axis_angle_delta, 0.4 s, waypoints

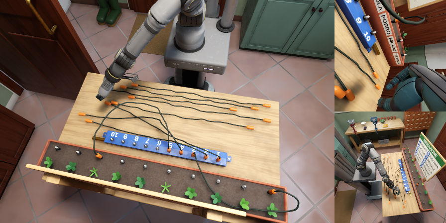R 412 -318 115, -13 -51 -85, 96 -29 3, 12, tips 13 22 105, 13 57 106, 6 36 62. Base. Camera 780 77 892, -40 -12 -91, -20 98 -4

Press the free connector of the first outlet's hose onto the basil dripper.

position: -0.7 0.2 -5.9; rotation: -0.59 0.69 0.43 3.9; gripper: 1.2; thumb: 0.0 0.0 0.0; index: 0.0 0.0 0.0; middle: 0.0 0.0 -0.1
base: 0.0 0.0 0.0
